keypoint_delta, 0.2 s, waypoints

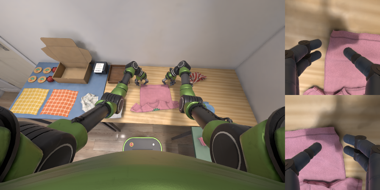R 237 844 545, 0 100 0, 100 0 0, 38, tips 0 -28 145, 12 27 147, -12 27 147. L -10 843 543, 0 100 0, 100 0 0, 38, tips 0 28 145, 12 -27 147, -12 -27 147. Base. Head 0 63. Camera 899, 0 89 45, 100 0 0

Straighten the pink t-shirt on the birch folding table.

R500503500504499500495499500t500500500i500500500m500500500 L500503500t500500500i500500500m500499500 B500500500
